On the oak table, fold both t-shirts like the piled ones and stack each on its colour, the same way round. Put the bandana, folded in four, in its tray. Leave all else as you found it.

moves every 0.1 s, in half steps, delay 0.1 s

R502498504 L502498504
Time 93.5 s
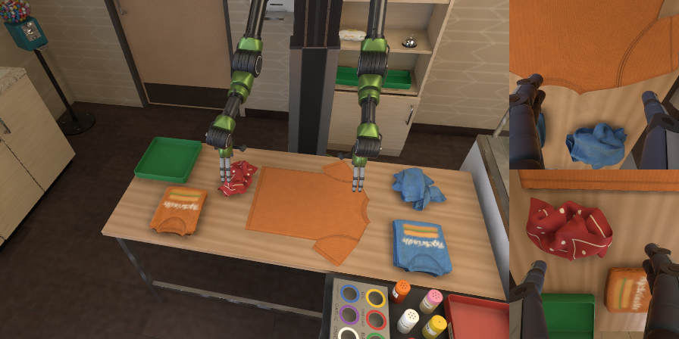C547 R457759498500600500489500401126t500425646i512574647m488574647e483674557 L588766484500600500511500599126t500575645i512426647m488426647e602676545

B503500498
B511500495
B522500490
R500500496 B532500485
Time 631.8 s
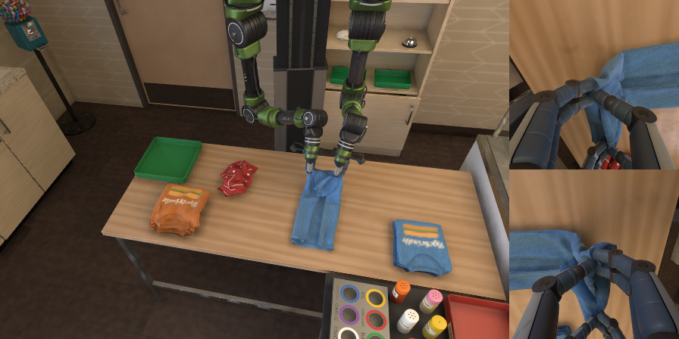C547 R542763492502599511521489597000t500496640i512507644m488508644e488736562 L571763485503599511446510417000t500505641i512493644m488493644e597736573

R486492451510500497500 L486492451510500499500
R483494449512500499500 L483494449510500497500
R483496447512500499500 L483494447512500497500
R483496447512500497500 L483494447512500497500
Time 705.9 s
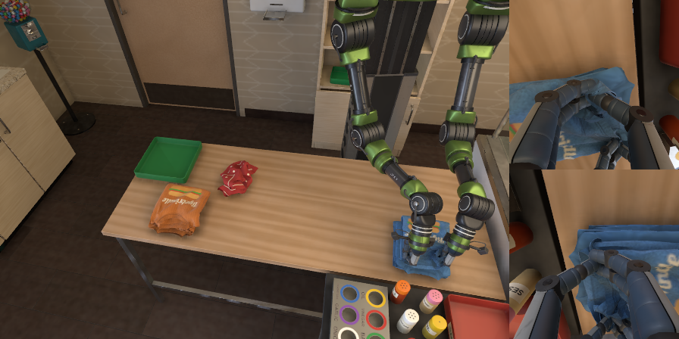C547 R619781396500600500521500598000t500498641i512502643m488508645e594722496 L650781394500600500446500416000t500501640i512494645m488493644e678724493

Rt500499501i500503501m500496499 Lt500490495i500512494m500512494
R498502502t500488504i500510503m500504501 L498500500t500495498i500507496m500508496
Rt500487505i500510503m500506502 Lt500505503i500499500m500501500
Rt500487504i500510503m500506502 Lt500512505i500494501m500495502
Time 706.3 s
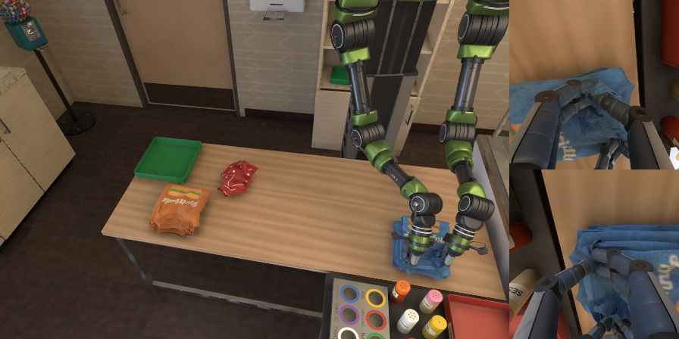C547 R619781396500600500521500598000t500492643i512507645m488509645e594722496 L650781394500600500446500416000t500501640i512493645m488492645e678724493

Rt500495502i500508503m500506502 L500498502t500514505i500493501m500494501
Rt500499500i500506502 Lt500512504i500494501m500494501
Rt500498500i500508501m500508501 Li500495501m500494501
Ri500507500m500508501 Lt500504500i500496500
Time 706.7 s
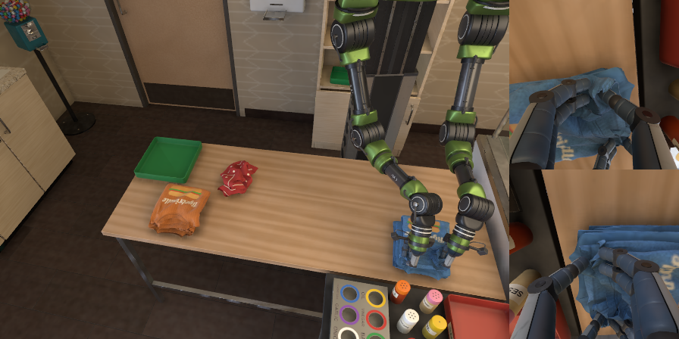C547 R619781396500600500521500598013t500484646i512515647m488514646e594722496 L650781393500600500446500416012t500515646i512486646m488487646e678724493

Rt500498500i500506500m500507501 Lm500496500
Ri500504500m500506501 Lm500497500
Rt500497500i500505500m500507501 Lt500503500i500496500m500494500
hold
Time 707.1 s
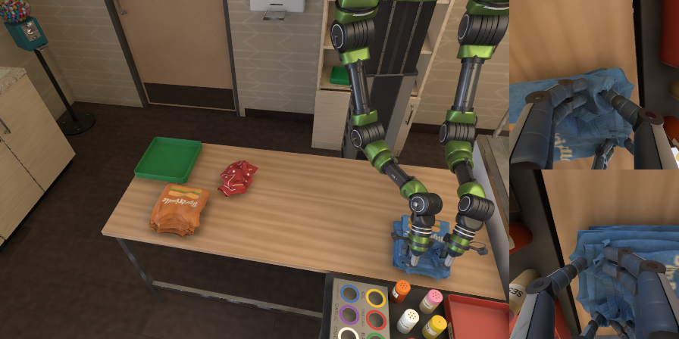C547 R619781396500600500521500598021t500482646i512521647m488519647e594722496 L650781393500600500446500416018t500518645i512483646m488483646e678724493

Rm500506500 Lm500495500
hold
Rt500497500i500503500m500506500 Lt500503500i500497500m500495500
R500498502m500506501
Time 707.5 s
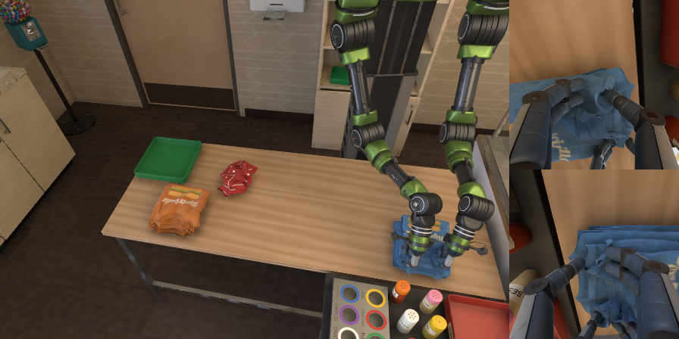C547 R619781396500600500521500598027t500479646i512524647m488523646e594722496 L650781394500600500446500416024t500521645i512480646m488478646e678724493

Rt500496500i500504500m500507501 Lt500504500i500496500m500494501
R500496502 L500496502
Rt500497500i500503500m500505501 L500494502t500503500i500497500m500496500
R500492504 L500490502m500497500
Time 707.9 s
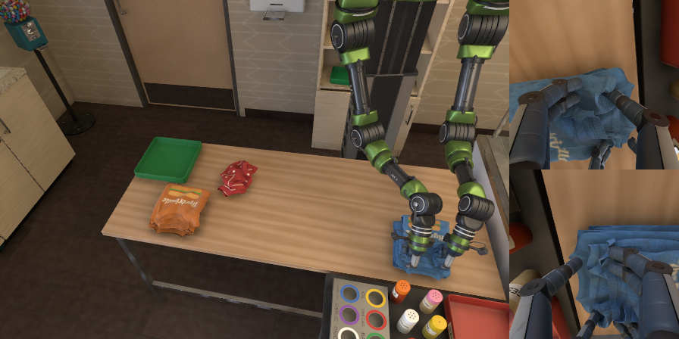C547 R619781396500600500521500598035t500475646i512527647m488527647e594722496 L650781393500600500446500416033t500525646i512476646m488473647e678724493

R500488504i500500499 L500488502
R500480504i500498500 L500480502t500501500m500501500
R500474502t500499500 L498474504i500499500
R500468500m500498499 L498468502m500502500
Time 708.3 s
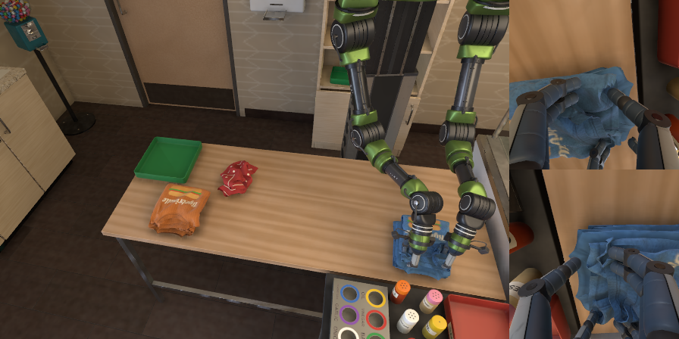C547 R619779397500600500521500598037t500474646i512526646m488530647e594722496 L650778394500600500446500416036t500527646i512475646m488473647e678724493

R498466502m500497499 L498466502
R496464504 L502466504
R493464509m500498500 L504464504
R487462515 L509462507
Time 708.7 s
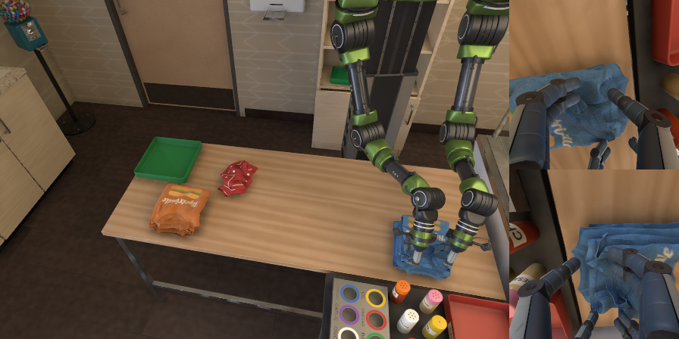C547 R618774397500600500521500598036t500473646i512526647m488527646e594722496 L650774394500600500446500416036t500527646i512474646m488474647e678724493

R484460520 L513460507
R476458526 L519458510
R471456533 L523456512
R463454539 L527454514
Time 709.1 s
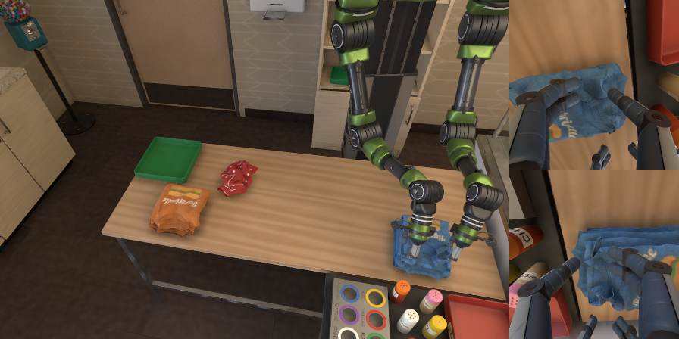C547 R616768400500600500521500598036t500473646i512526647m488526647e593723498 L652768395500600499445500416036t500527646i512474646m488474647e679724494

R460450544 L531452515
R456450548 L534450517
R456450548 L536450517
R467464537 L527462514
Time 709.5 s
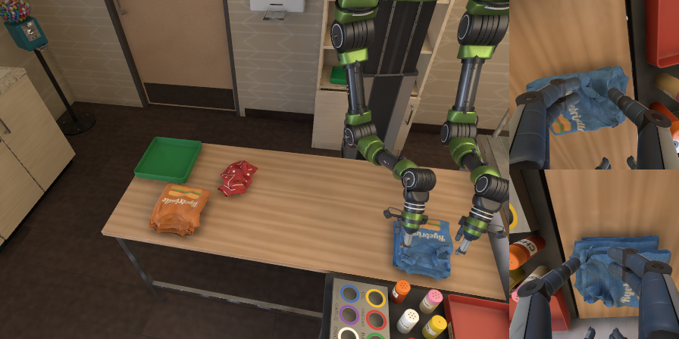C547 R609760407500600499521501598036t500473646i512526647m488526647e589727505 L658760397500600499446499416036t500527646i512474646m488474647e681725495

R480478522
hold
hold
hold
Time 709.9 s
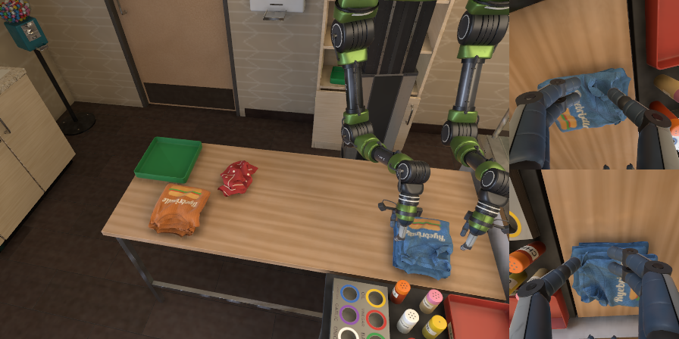C547 R606757410500600500521500598036t500473646i512526647m488526647e588728507 L660757398500600500445500416036t500527646i512474646m488474647e681725495

hold
R518502521492500501500t500505499i500496500m500496500 L498498500498514500500t500496500i500504500m500504500
R537506537482500500500t500506499i500491500m500491500 L498500498496528500500t500496499i500503500m500503500
R553512552476500500500t500506500i500495500m500493500 L496502496496540500500t500485495i500511497m500511497
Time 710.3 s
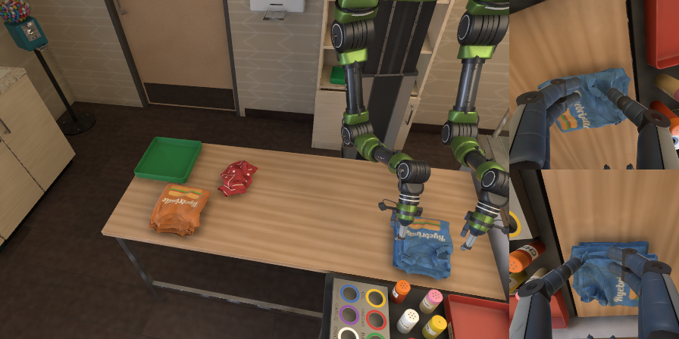C547 R607757411500600498521502598032t500475646i512524647m488524647e588728507 L659757398500600499443499418032t500525646i512476646m488475647e682725495

R557514555472500500500t500508500i500492500m500493500 L496504496494544501500t500495500i500505500m500505500
R559516553472500500500t500504500m500495500 L496506496494544501500i500503501m500504501
R559518551474500500500t500505500i500495500m500495500 L494508497494544501500t500500502i500502501m500502501
R558520547474500500500t500505500i500495500m500495500 L492510497494544501500t500497501i500504500m500504500
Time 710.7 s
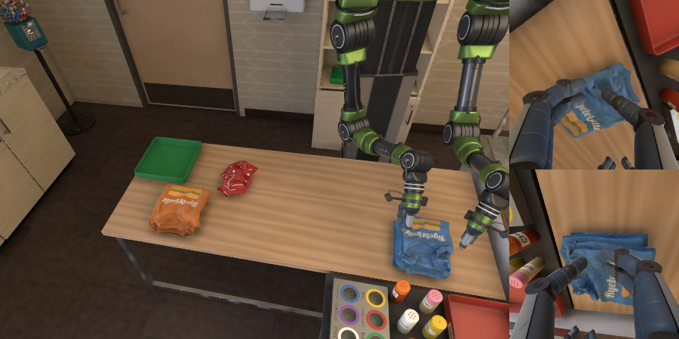C547 R618760419499598482521518596015t500483645i512515647m488515647e588734522 L659758397499600496423497436019t500518645i512482646m488482647e683724493

R558520543476500500500i500495500m500495500 L492510497496544498500t500496500i500505500m500505500
R558522539476500500500t500505500i500495500m500495500 L492510499496544498500t500496500i500504500m500505500
R557522535476498500500t500505500i500494500m500495500 L492510501496544498500t500495500i500504500m500505500
R559524533476498498500t500505500i500495500m500495500 L490512501494544499500i500505500m500504500
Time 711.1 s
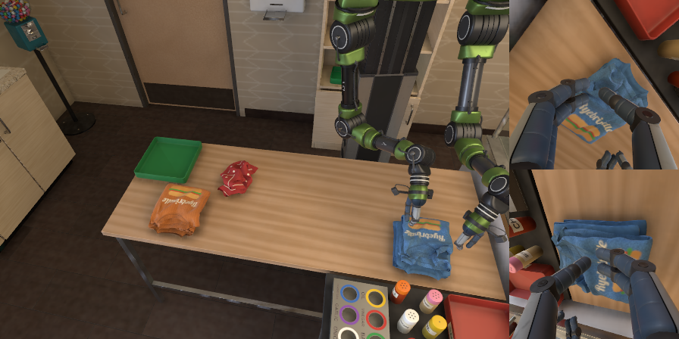C547 R626763424499596470521529593005t500488645i512510647m488510647e587735529 L658760396499600494412497453010t500514645i512486646m488487647e683723492

R563526531476498498500t500505500i500495500m500495500 L488514503496546498500t500493497i500505498m500505498
R567530528476500498500t500503499i500497499m500497499 L484516503496548498500t500497500i500502500m500503500
R568530524474500498500t500513494i500489495m500490495 L482518504496550498500t500497501i500504501m500504501
R566534522476500496500t500522487i500481491m500482491 L480518504496548496500i500502501m500503501
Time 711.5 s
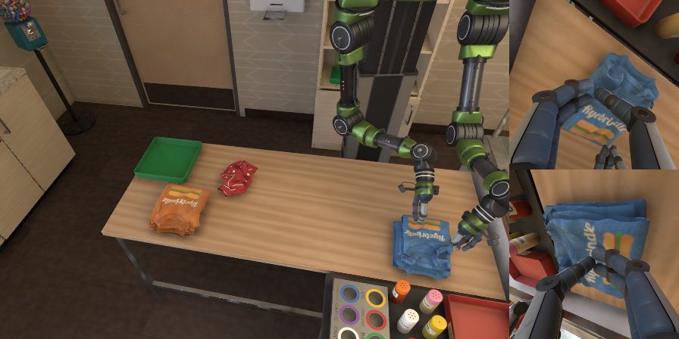C547 R636767429499591458521541589000t500494645i512505646m488505646e586736534 L656762396499600492403497477000t500508644i512491646m488491646e683722490

R560534521478498496500t500524485i500480489m500481490 L480520506496544496500t500497500i500504500m500504500
R550532516482498498500t500516491i500486493m500487494 L484520505496536498500t500494497i500505498m500505498
R537530513486498497500t500509496i500492496m500493497 L488518505498526498500t500485492i500512494m500512494
R523526508t500502499i500498499m500498499 L492516503t500477485i500519490m500519489
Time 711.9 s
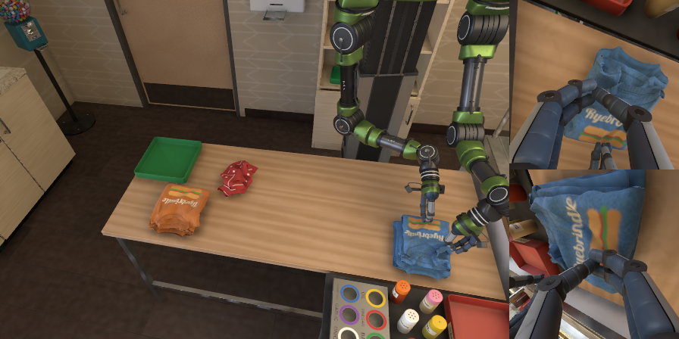C547 R645772431501585448521551583000t500499643i512501645m488502645e587736535 L653766396498599490400498500000t500505644i512495646m488495646e682721488

R510524505t500497501i500502501m500502501 L494516503t500483490i500514493m500515493
R502524502 L498516502t500491495i500508496m500509496
R498522502 L498516502500502500500t500498499i500502499m500503499
R498522502t500510495i500491496m500492496 L500514502t500503502i500498501m500498501
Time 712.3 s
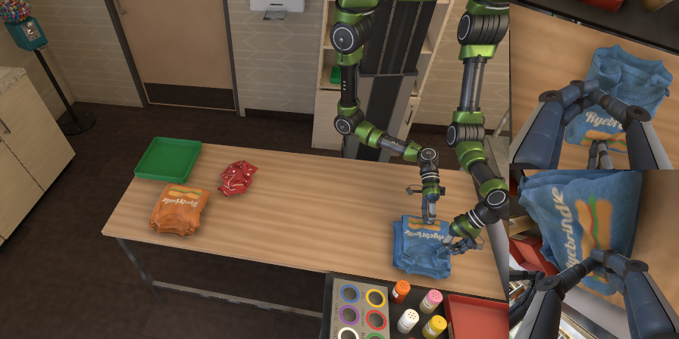C547 R647776431501584445521553582000t500495644i512503646m488504646e587736536 L652768396498599490400499505000t500502642i512497645m488498645e682720487

R498520502t500521487i500483490m500483491 L500512502i500498501
R500516502t500526482i500478486m500479487 L500510502
R500514502i500479487m500479488 L498510502
R500510502t500522485 L498508502
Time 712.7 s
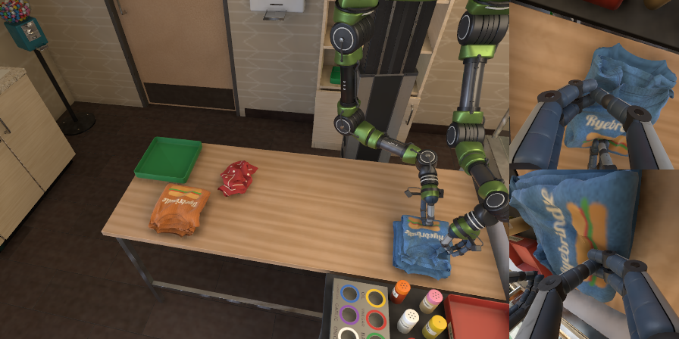C547 R647780431501584445521553582000t500501641i512500644m488500644e587736535 L652771396498599490400498505000t500504644i512495646m488496646e682720487

Rt500520486i500481489m500482489
R498504502 L498502502
R498504502
L500500502
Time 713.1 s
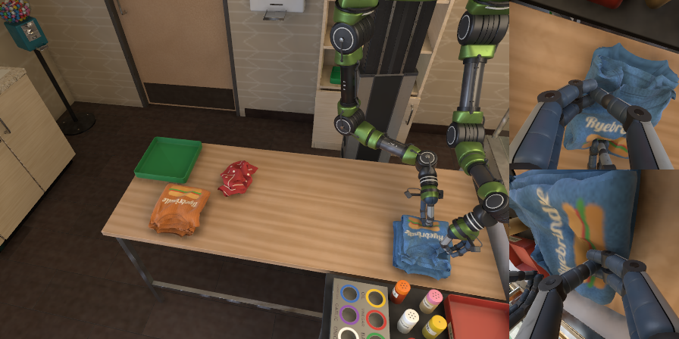C547 R647781431501584445521553582000t500501641i512499644m488499644e587736535 L652772396498599490400498505000t500504644i512495646m488496646e682720487

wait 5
Li500501500
R500500500
R500502500 Lm500501500
R500506500
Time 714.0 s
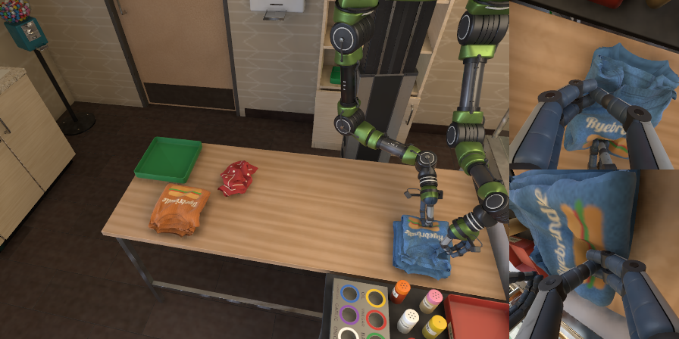C547 R647781431501584445521553582000t500501641i512499644m488499644e587736535 L652772396498599490400498505000t500504644i512495646m488496646e682720487

R500508502
hold
hold
Ri500483490m500483490 Lt500499500m500501499
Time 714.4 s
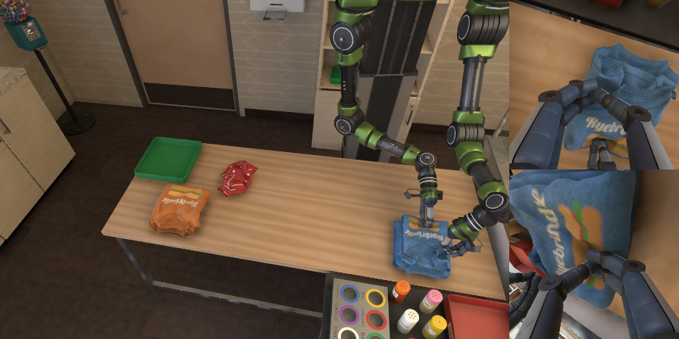C547 R647782431501584445521553582000t500501641i512497643m488499643e587736535 L652772396498599490400498505000t500504644i512495646m488496646e682720487

hold
R498502500
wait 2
L498514502
L496528500
L496536500
L496536500
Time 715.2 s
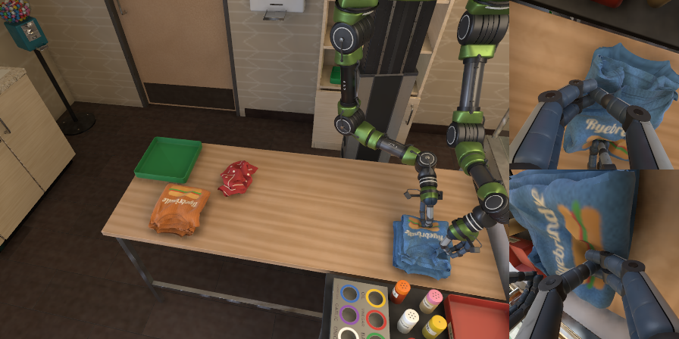C547 R647782431501584445521553582000t500501641i512497643m488499643e587736535 L652774396498599490400498505000t500504644i512495646m488496646e682720487

L498532500m500501500
L498526502t500495498i500505498m500505498
L498520500t500484491i500513493m500514493
L498516500t500475482i500521487m500522487
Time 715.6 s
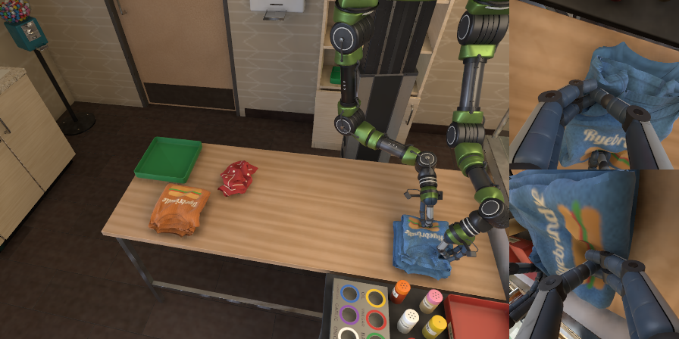C547 R647782431501584445521553582000t500501641i512497643m488499643e587736535 L652780396498599490400498505000t500503644i512496646m488496646e681720486

L498512502t500475482i500522487m500522487
L498508502t500477484
L498504500t500480486i500519490
L498502496i500518490
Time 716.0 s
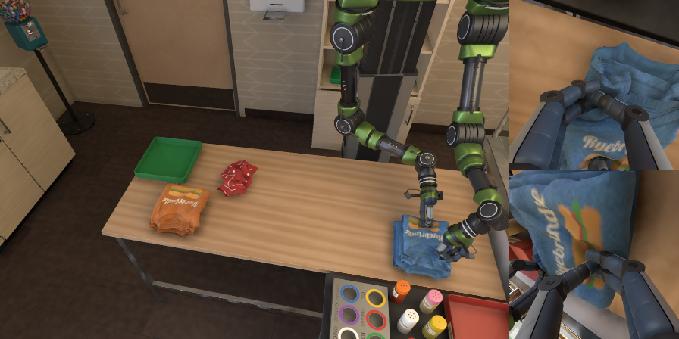C547 R647782431501584445521553582000t500501641i512497643m488499643e587736535 L652781396498599490400498505000t500498641i512500644m488500644e681720486

L497500490498500500500
L495498486
L492498481
L490498477498500500500
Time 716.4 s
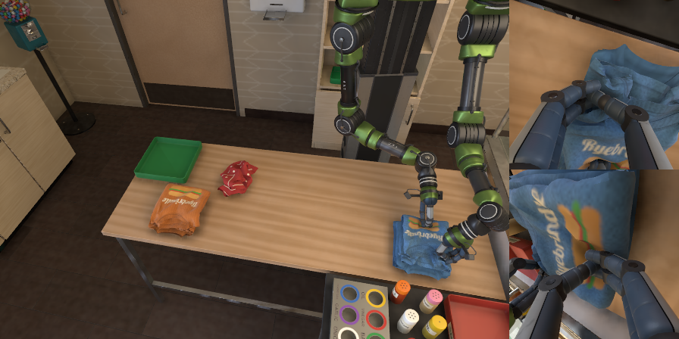C547 R647782431501584445521553582000t500501641i512497643m488499643e587736535 L651782395498599490400498505000t500498641i512500644m488500644e681719485

L490498475496500500500
L490498473
L492498475
L492498477496500500500
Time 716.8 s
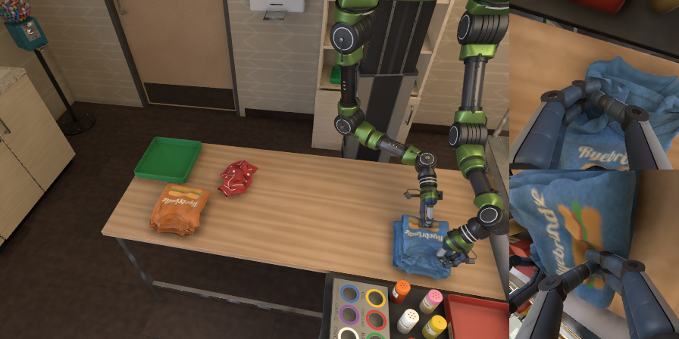C547 R647782431501584445521553582000t500501641i512497643m488499643e587736535 L650782390498599488400498505000t500498641i512500644m488500644e680715480

L492498479
L492498483
L495496486498500502500
L497490490496500502500
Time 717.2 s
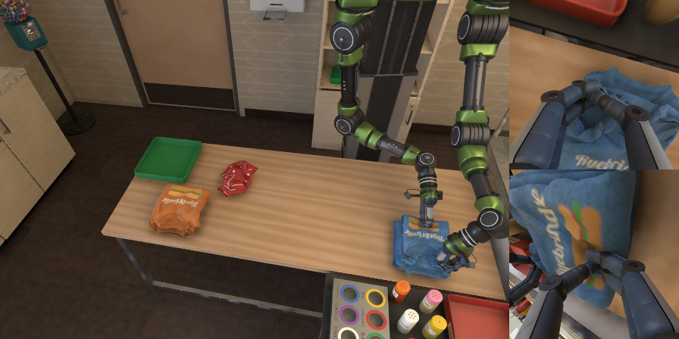C547 R647782431501584445521553582000t500501641i512497643m488499643e587736535 L649782387498599487400498505000t500498641i512500644m488500644e679713478

L499486494
L500482496496500500500
L500478498496500500500
L498476502496502500500m500518489
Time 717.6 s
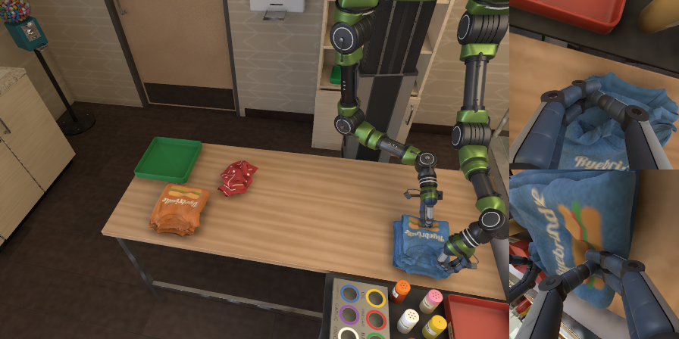C547 R647782431501584445521553582000t500501641i512497643m488499643e587736535 L648780385497599485400497506000t500498641i512500644m488500644e680713478

L500470502494506501500t500487492i500511494m500512494
L500466502494508499500t500501500i500500499m500500499
L502460502492512499500t500514504i500488502m500488502
L502458502492512499500t500515504i500488502m500488502
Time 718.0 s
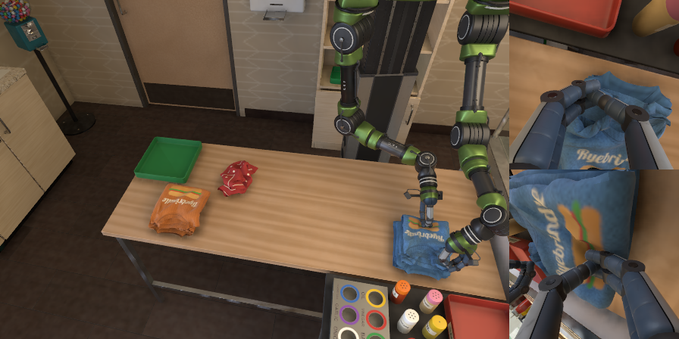C547 R647782431501584445521553582000t500501641i512497643m488499643e587736535 L648776385496598483400497508000t500500641i512499644m488499645e680714479

L502468502t500513504
L500482502498506500500
hold
hold
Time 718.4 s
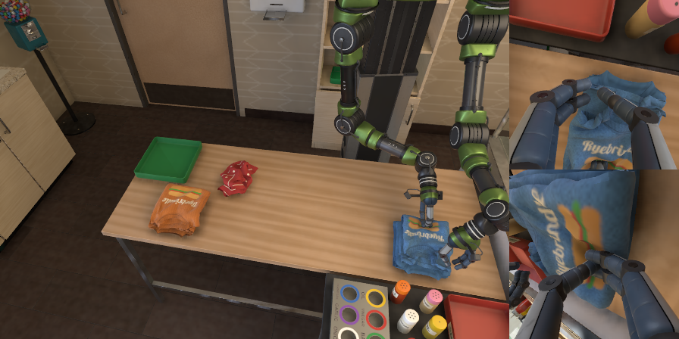C547 R647782431501584445521553582000t500501641i512497643m488499643e587736535 L649771385495598480401498513009t500514645i512487646m488488646e680715480

hold
L501494510500514496500t500502500i500498500m500498500
L504492518499528494500t500504500i500497500m500496500
L504490524499538492500
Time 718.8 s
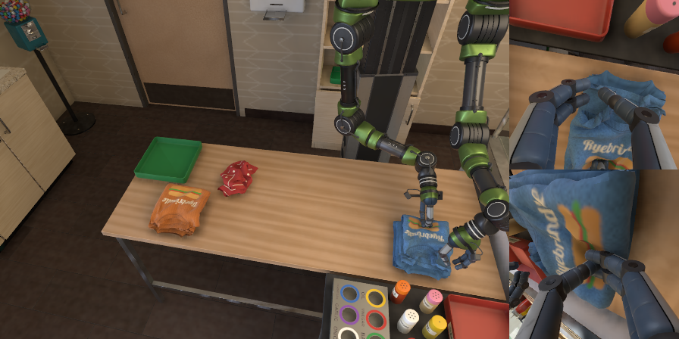C547 R647782431501584445521553582000t500501641i512497643m488499643e587736535 L649770386495598480401499517011t500515646i512486646m488487647e680715480

L504490526499542490500t500503500i500497500m500496500
L504492528501542490500t500502500
L502494528503542492500t500502500i500497500m500497500
L502496528503542492500t500502500
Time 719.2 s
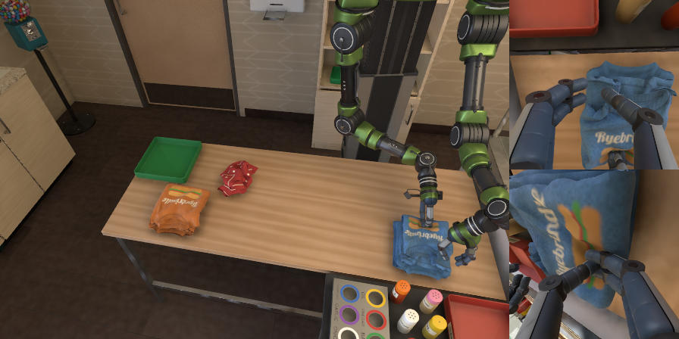C547 R647782431501584445521553582000t500501641i512497643m488499643e587736535 L650769389496598480407503536018t500518646i512483646m488483647e680714480

L502498528503540492500t500502500i500497500m500498500
L503498530505540492500i500498500
L501500532507540491500t500502500m500498500
L501502532507542491500m500499500
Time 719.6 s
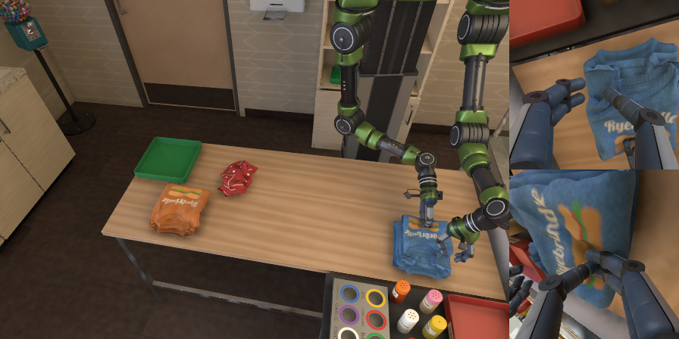C547 R647782431501584445521553582000t500501641i512497643m488499643e587736535 L650769393496598483417507556023t500520646i512480646m488480647e679714479

L501506532509540491500i500499500m500499500
L500508528507534493500
L498510522508526495500
L499512516
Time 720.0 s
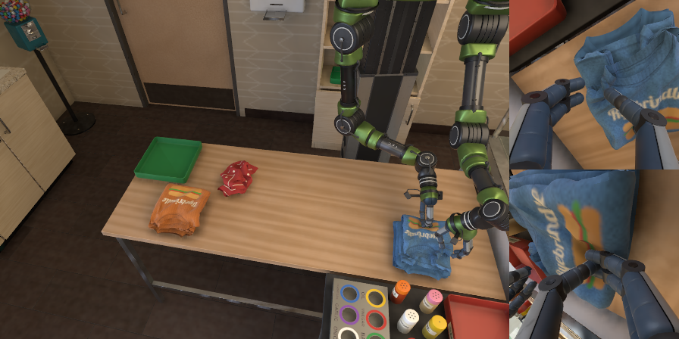C547 R647782431501584445521553582000t500501641i512497643m488499643e587736535 L650770398497599487432507573025t500522646i512479646m488479647e678713478

L499512508
L500514504
L500516502
L500518502
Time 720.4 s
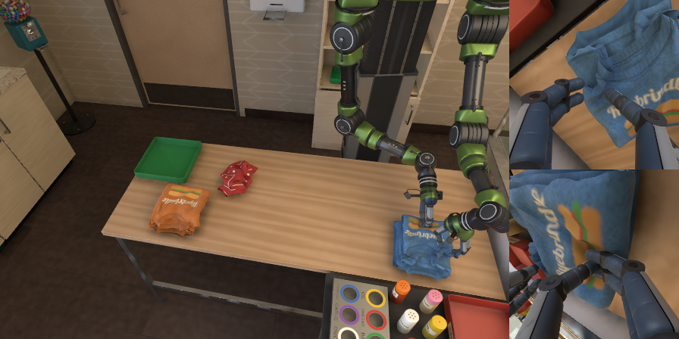C547 R647782431501584445521553582000t500501641i512497643m488499643e587736535 L650772400497599490437506577026t500522646i512479646m488479647e677712477

L500520502
L500522502
L500522502
hold
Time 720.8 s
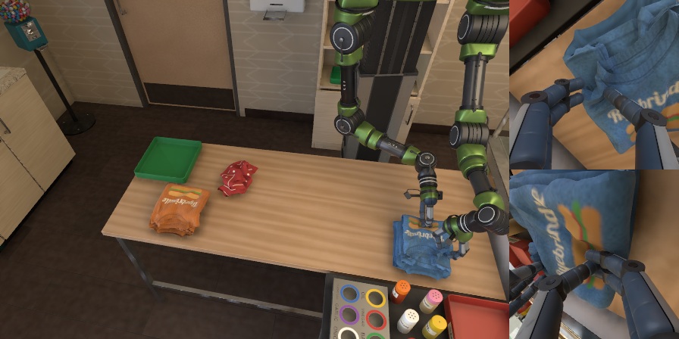C547 R647782431501584445521553582000t500501641i512497643m488499643e587736535 L650775400497599490437506577026t500522646i512479646m488479647e677712477

hold
hold
hold
hold
hold
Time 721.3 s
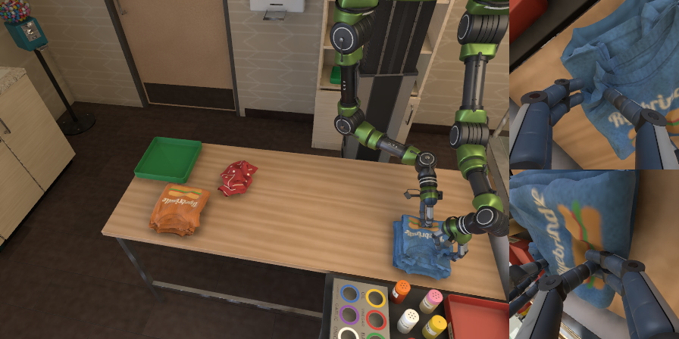C547 R647782431501584445521553582000t500501641i512497643m488499643e587736535 L650777400497599490437506577026t500522646i512479646m488479647e677712477

L498500502t500498500i500501500m500502500
L496500504t500496498i500503499m500503499
Lt500486495i500510497m500511497
L496500504t500496500i500504500m500505500
L496500504i500502501
L496500504t500499500i500502500m500502500
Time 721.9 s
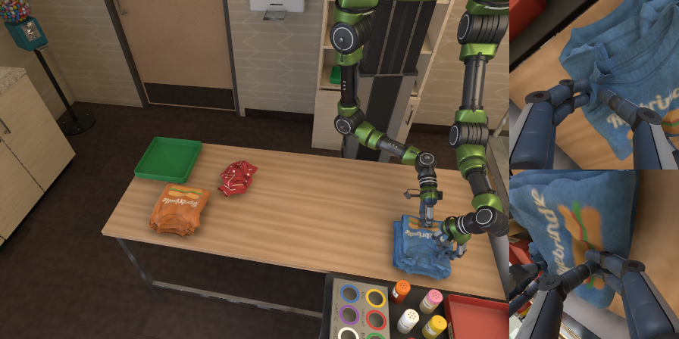C547 R647782431501584445521553582000t500501641i512497643m488499643e587736535 L650778400497599490437506577011t500514644i512485645m488486646e677712477

L497500506t500484493i500513495m500513495
Lt500473485i500521490m500522490
L497500506t500476486i500520491m500520490
Lt500481489m500517492
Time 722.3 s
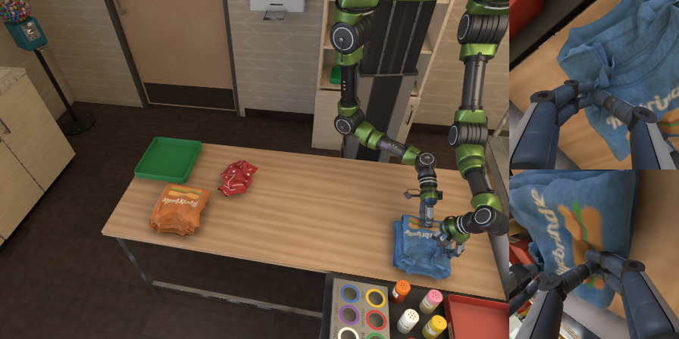C547 R647782431501584445521553582000t500501641i512497643m488499643e587736535 L649778401497599490437506577000t500505640i512492643m488493643e677713478

L496500504
L496500504
Lt500481489i500517493m500517492
Li500517492
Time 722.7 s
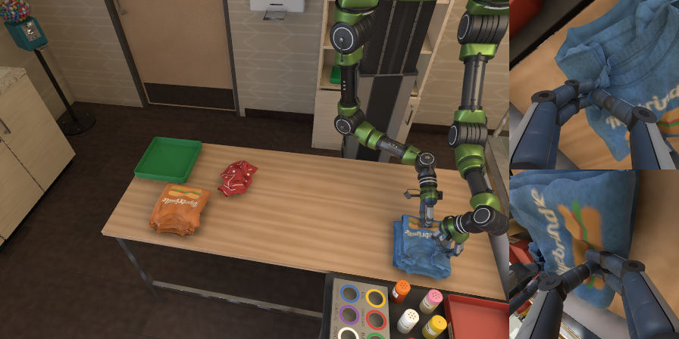C547 R647782431501584445521553582000t500501641i512497643m488499643e587736535 L649778401497599490437506577000t500505640i512493643m488494644e677713478

Lt500480488m500517491
Li500517492
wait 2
L502494498498504500500
L503490494494506501500m500518491
L503486490492508499500
L503486488492510499500
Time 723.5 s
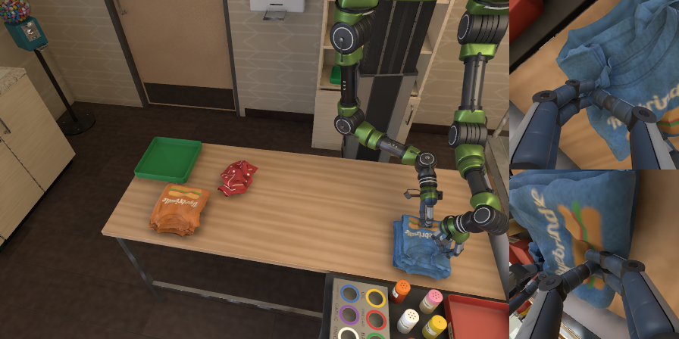C547 R647782431501584445521553582000t500501641i512497643m488499643e587736535 L649777400497599488438508578000t500505641i512493644m488494644e677713478

L503484488492510501500
L503484488492510501500
L505484488492510501500
L505486488492508499500
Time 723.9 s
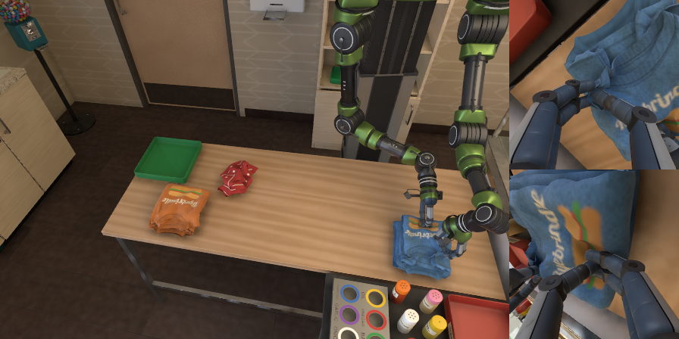C547 R647782431501584445521553582000t500501641i512497643m488499643e587736535 L650775398496599484443511581000t500505641i512493644m488494644e677713478

L503488492
hold
L500496500498502500500
hold
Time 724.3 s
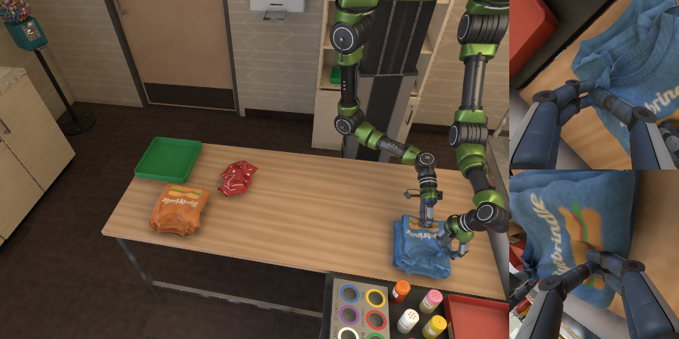C547 R647782431501584445521553582000t500501641i512497643m488499643e587736535 L650774397496598481445514582000t500505641i512493644m488494644e677713478

hold
hold
L500500498500506500500
L500502496498510498500
L501504494496514498500
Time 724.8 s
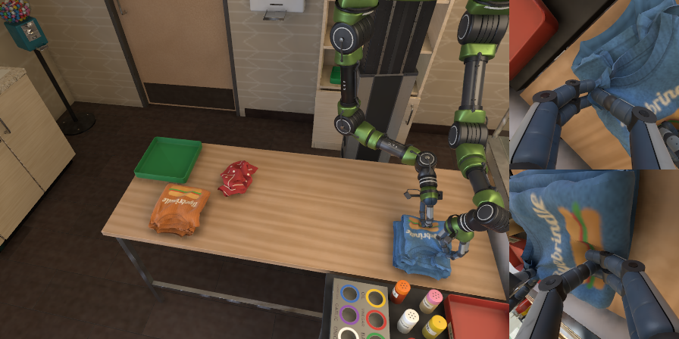C547 R647782431501584445521553582000t500501641i512497643m488499643e587736535 L650774396496598481446514583000t500505641i512493644m488494644e677712477

L501506494496514498500
L501506494496514498500
L501506494496514496500
L501506494496514496500
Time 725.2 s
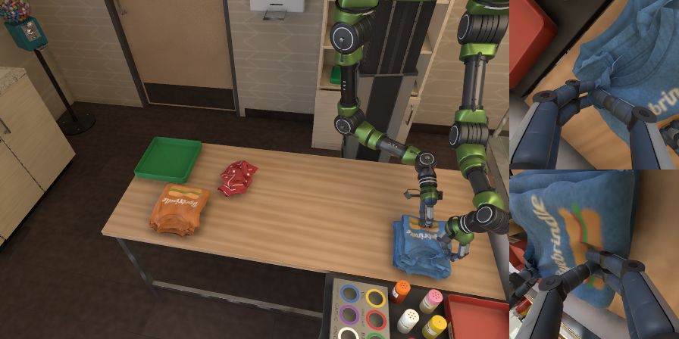C547 R647782431501584445521553582000t500501641i512497643m488499643e587736535 L650775395495598480452516586000t500505641i512493644m488494644e677711476

L499506494496514496500
L500506496498512498500
L500508498498510498500
L500508498500508498500
